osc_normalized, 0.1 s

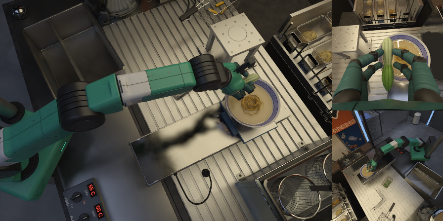R 704 484 322, 52 48 -71, 67 -74 -1, 17, tips 19 -15 145, 18 18 146, -18 21 146, -18 -21 146. Camera 575 75 991, -10 32 -94, 94 34 1

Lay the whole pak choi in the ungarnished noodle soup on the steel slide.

[0.032, -0.006, -0.016, 0.000, 0.000, 0.000, 0.96, 0.000, 0.000, 0.000, 0.000, 0.000, 0.000, 0.000, 0.000, 0.000, 0.000, 0.000, 0.000]
